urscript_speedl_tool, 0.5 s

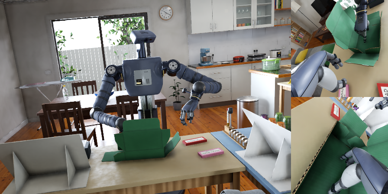R -79 645 1371, 1 100 -5, 99 -2 -11, 65, tips 13 -9 124, 14 97 126, 7 45 63, -10 43 56, -22 42 51. L 208 473 1362, -1 100 -1, 76 1 65, 35, tips 15 -22 124, 24 -72 125, 6 -72 125, -10 -40 66, -22 -39 59. Base. Camera 659, -2 21 98, 100 9 0

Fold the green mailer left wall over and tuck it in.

speedl(in_tool([0.001, -0.001, -0.002, -0.03, -0.24, -0.01]), a=5) # right
rq_move(123) # right
set_thumb([0.000, 0.000, 0.000]) # right
set_index([0.000, 0.000, 0.000]) # right
set_middle([0.000, 0.000, 0.000]) # right
set_ring([0.000, 0.000, 0.000]) # right
set_little([0.000, 0.000, 0.000]) # right
speedl(in_tool([0.029, -0.115, -0.061, -0.04, 0.12, -0.70]), a=5) # left
rq_move(159) # left
set_thumb([0.000, 0.000, 0.000]) # left
set_index([0.000, 0.000, 0.000]) # left
set_middle([0.000, 0.000, 0.000]) # left
set_ring([0.000, 0.000, 0.000]) # left
set_little([0.000, 0.000, 0.000]) # left
set_base([0.000, 0.000, 0.000])
